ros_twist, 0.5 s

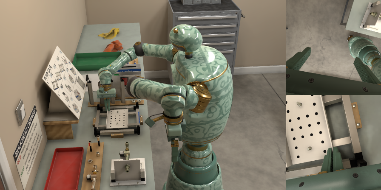R 522 -205 49, -2 35 -94, 100 -1 -2, 2. L 229 579 386, 0 0 -100, 0 -100 0, 110. Base. Camera 361 1513 1187, -3 -85 -52, -100 5 -3

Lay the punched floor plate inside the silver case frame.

right_twist: {linear: {x: 0.000, y: 0.000, z: -0.002}, angular: {x: -0.02, y: 0.00, z: 0.00}}
right_gripper: {position: 0.026}
left_twist: {linear: {x: 0.000, y: 0.000, z: 0.000}, angular: {x: 0.00, y: 0.00, z: 0.00}}
left_gripper: {position: 0.110}
cmd_vel: {linear: {x: 0.000, y: 0.000}, angular: {z: 0.000}}
